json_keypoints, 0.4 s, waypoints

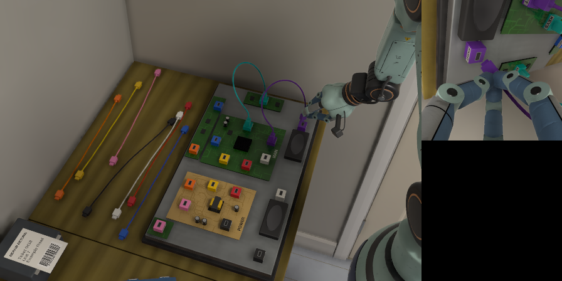R 276 -383 921, 58 -18 -79, 76 -22 61, 0, tips 0 -4 148, 6 4 148, -4 6 149. Base. Camera 223 588 1907, 21 -61 -76, -95 -33 0
{"arm": {"points": [206.9, -361.0, 1016.0, 268.8, -380.5, 914.6, 284.1, -385.0, 926.8], "thumb": [0.0, -4.1, 148.4], "index": [6.3, 4.5, 148.1], "middle": [-4.5, 5.6, 149.5]}, "base": [0.0, 0.0, 0.000]}

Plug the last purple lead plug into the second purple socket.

{"arm": {"points": [226.8, -368.7, 1004.1, 277.5, -385.7, 895.1, 306.4, -393.9, 915.9], "thumb": [0.0, 13.6, 138.5], "index": [-13.5, -7.6, 135.0], "middle": [17.4, -9.5, 133.5]}, "base": [0.1, -0.2, 0.000]}
